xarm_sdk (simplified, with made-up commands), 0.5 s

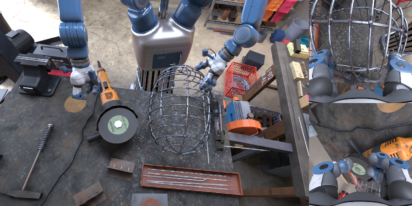R 483 -441 190, 43 -7 -90, -76 52 -40, 27, tips 0 -25 108, 15 25 109, -15 24 109. L 483 48 195, 7 -52 -85, -96 20 -20, 115, tips 0 70 116, 15 -69 117, -15 -68 117. Camera 876 -309 739, -47 18 -86, 23 97 8
right.set_servo_cartesian([482.9, -440.9, 190.0, -156.2, 9.6, -120.0])
right.set_gripper_position(200)
right.move_thumb(0.0, -25.2, 108.0)
right.move_index(15.4, 24.5, 109.4)
right.move_middle(-15.4, 24.2, 109.4)
left.set_servo_cartesian([482.9, 47.7, 195.3, -166.8, -29.1, -108.0])
left.set_gripper_position(850)
left.move_thumb(0.0, 70.3, 116.3)
left.move_index(15.4, -68.6, 117.5)
left.move_middle(-15.0, -68.2, 117.4)

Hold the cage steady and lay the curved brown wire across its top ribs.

right.set_servo_cartesian([417.1, -473.1, 162.3, -162.6, -0.1, -121.1])
right.set_gripper_position(84)
right.move_thumb(0.0, -14.1, 102.9)
right.move_index(15.4, 14.6, 105.5)
right.move_middle(-15.4, 14.3, 105.5)
left.set_servo_cartesian([482.9, 47.8, 195.3, -166.8, -29.1, -108.0])
left.move_thumb(0.0, 70.2, 116.4)
left.move_index(15.9, -69.3, 117.5)
left.move_middle(-15.1, -68.3, 117.3)
